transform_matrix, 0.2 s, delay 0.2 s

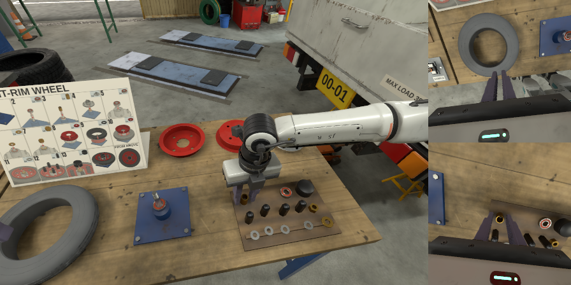R 396 -144 853, 0 0 -100, 6 -100 0, 36. L 331 359 998, 0 0 -100, 0 -100 0, 12. Base. Camera 149 -13 1363, 68 -11 -72, -16 -99 0
right matrix: 0.998 0.056 -0.001 0.396 0.056 -0.998 -0.002 -0.144 -0.001 0.002 -1.000 0.853; gripper: 0.036
left matrix: 1.000 0.000 -0.003 0.331 0.000 -1.000 -0.003 0.359 -0.003 0.003 -1.000 0.998; gripper: 0.012
base: 0.000 0.000 0.000

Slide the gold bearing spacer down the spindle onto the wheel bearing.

right matrix: 0.998 0.056 -0.001 0.397 0.056 -0.998 -0.003 -0.144 -0.001 0.003 -1.000 0.852; gripper: 0.010
left matrix: 1.000 0.000 -0.003 0.331 0.000 -1.000 -0.002 0.359 -0.003 0.002 -1.000 0.998
